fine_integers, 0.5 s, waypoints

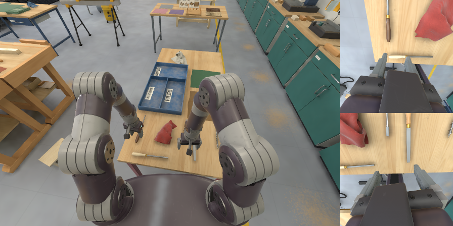R 334 -104 946, 0 0 -100, 0 -100 0, 94. L 410 199 956, 0 0 -100, -29 -96 0, 50. Base. Head 0 52. Camera 18 1 1667, 61 0 -79, 0 -100 0
33425,-10384,94616,31409,3,-31,9400,40974,19858,95606,31064,-4631,-57,5002,0,0,0,-4,9086

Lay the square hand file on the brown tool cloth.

33405,-10389,94622,31405,2,-34,9400,37696,18238,92326,28460,-13311,-11,5002,-17,-20,0,1,9085
